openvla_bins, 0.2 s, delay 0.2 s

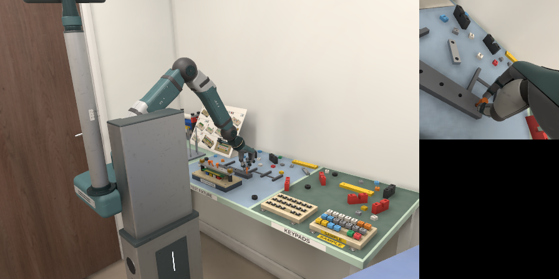R 184 137 1564, 6 95 29, 83 -21 52, 2, tips 15 33 124, 16 57 125, 7 43 71. Base. Camera 1518, -6 -95 -30

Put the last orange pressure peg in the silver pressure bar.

101 118 110 128 126 127 0 128 128 128 128 128 128 128 128 127 128 128 128
